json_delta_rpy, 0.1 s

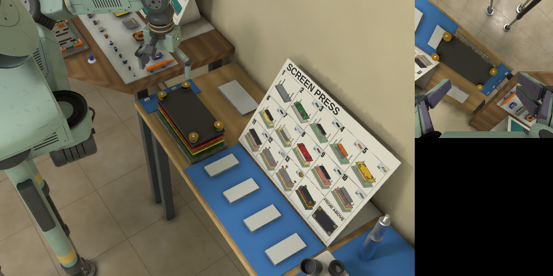R 548 102 224, 1 0 -100, -61 79 0, 120. Camera 154 -799 1099, 32 55 -77, 86 -51 -1

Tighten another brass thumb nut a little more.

{"arm": {"position": {"x": -2.5, "y": -0.8, "z": -2.4}, "rotation": {"roll": 0.3, "pitch": -0.2, "yaw": 1.7}}}
